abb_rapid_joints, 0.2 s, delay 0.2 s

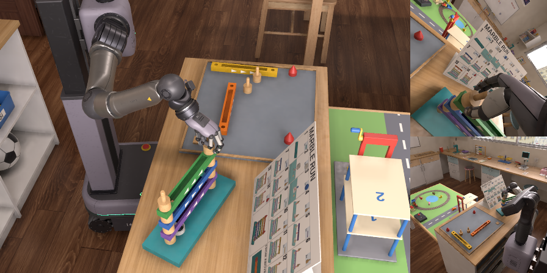R joints 146 101 67 83 -112 -84 10, 384 -592 1021, 0 0 -100, 86 -52 0, 37, tips 11 14 105, 17 65 106, 3 63 106, -9 34 56. Torso joints 711. Base. Camera 386 -1489 1961, -1 70 -71, 100 -2 -3
MoveAbsJ [145.8,100.9,67.2,83.3,-111.7,-84.3,10.0], vmax, fine, tool0;
g_MoveTo 37.3;
Set_thumb [11.4,14.3,105.1];
Set_index [17.4,64.9,106.3];
Set_middle [3.3,63.5,106.0];
Set_ring [-8.6,34.0,55.7];
Set_torso [711.4];
Set_base [0.0,0.0,0.0];

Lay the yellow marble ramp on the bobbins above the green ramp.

MoveAbsJ [147.7,95.2,70.3,80.3,-111.2,-90.0,11.2], vmax, fine, tool0;
g_MoveTo 44.0;
Set_thumb [12.1,10.5,104.2];
Set_index [19.1,67.8,105.5];
Set_middle [5.3,67.5,105.0];
Set_base [-0.1,0.0,0.0];
